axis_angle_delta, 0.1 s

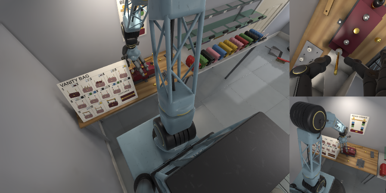R 595 -56 165, 7 4 -100, -84 -53 -8, 33, tips 0 -30 176, 30 113 167, 0 27 178, -30 114 166. Camera -1 170 799, 44 -25 -86, -49 -87 0

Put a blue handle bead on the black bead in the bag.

position: -0.2 2.1 2.7; rotation: -0.14 0.08 0.99 7.8; gripper: 3.4; thumb: 0.0 0.0 0.0; index: 0.0 1.1 -0.9; middle: 0.0 0.0 0.0; ring: 0.0 0.9 -0.8
